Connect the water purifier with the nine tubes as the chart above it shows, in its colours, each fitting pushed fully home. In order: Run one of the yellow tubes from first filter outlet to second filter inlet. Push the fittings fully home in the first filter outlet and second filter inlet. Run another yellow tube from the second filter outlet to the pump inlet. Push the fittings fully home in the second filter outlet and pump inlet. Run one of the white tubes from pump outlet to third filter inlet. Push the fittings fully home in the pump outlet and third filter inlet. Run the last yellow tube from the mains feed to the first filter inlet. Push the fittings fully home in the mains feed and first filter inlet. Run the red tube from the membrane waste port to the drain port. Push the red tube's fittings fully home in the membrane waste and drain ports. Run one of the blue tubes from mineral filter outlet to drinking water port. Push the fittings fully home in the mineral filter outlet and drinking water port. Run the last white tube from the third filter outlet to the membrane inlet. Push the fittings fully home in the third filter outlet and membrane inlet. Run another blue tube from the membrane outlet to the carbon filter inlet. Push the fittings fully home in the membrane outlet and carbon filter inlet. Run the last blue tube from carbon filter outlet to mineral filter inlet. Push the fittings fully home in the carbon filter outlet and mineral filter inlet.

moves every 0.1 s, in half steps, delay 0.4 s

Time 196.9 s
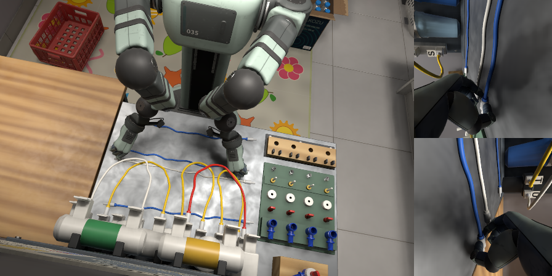C566 R446743337443582507482496402003t514528589i515550591m505537562r492534555e475642352 L553743321557582491512503599003t514472590i515451591m505464562r492466555e535643344

R501466508t501506498i501494498r500500498 L501468506t502495498i500506497m500500497r500500498
R501474508i501494497m500500497r500500498 L503474506r500500498
R501482506r500500498e474484500 L503482506m500500497r500500498
R501492506m500500498r500500498e473494498 L501492506r500500498
Re484498499
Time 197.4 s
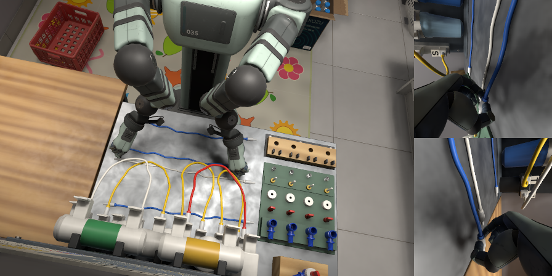C566 R446740337443582508482497402003t514528590i515549591m506537558r492534552e475637353 L553739322557582491512503599001t514472589i516452591m505464558r492466552e536638344

Rm500501498r500501498 L501500506m500499499r500499498
hold
R501498508 L501498506
R503488508500494500500 L501488506498506500500
R505472507500488498500 L501474508498512502500r500499500
